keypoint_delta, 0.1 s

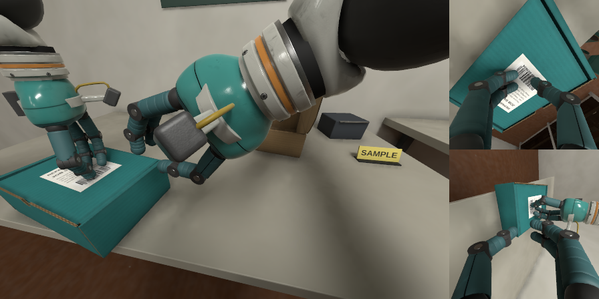R -86 101 165, -77 57 28, -54 -82 19, 20, tips 0 -19 145, 12 18 147, -12 18 147. L -247 165 224, 0 100 1, 43 1 -90, 20, tips 0 19 145, 12 -18 146, -12 -17 146. Base. Head 0 30. Camera 1060, 0 50 87, 100 0 0

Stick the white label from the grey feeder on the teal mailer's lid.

R500499500506508498494492502t500491500i500509500m500508500 L500498500505500486495500509t500510500i500489501m500490500 B500500500
